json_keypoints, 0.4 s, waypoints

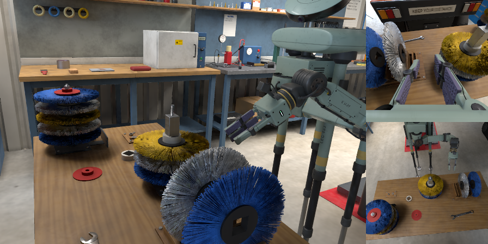R 670 368 235, 82 -5 -57, -6 -100 0, 34. Base. Camera 1053 1009 502, -32 -90 -31, -95 32 4
{"arm": {"points": [571.6, 373.9, 303.9, 671.5, 395.1, 235.2, 668.2, 341.0, 235.1]}, "base": [0.0, 0.0, 0.000]}

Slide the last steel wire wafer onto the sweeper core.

{"arm": {"points": [553.7, 440.6, 294.2, 648.7, 479.7, 226.6, 655.4, 426.0, 226.5]}}
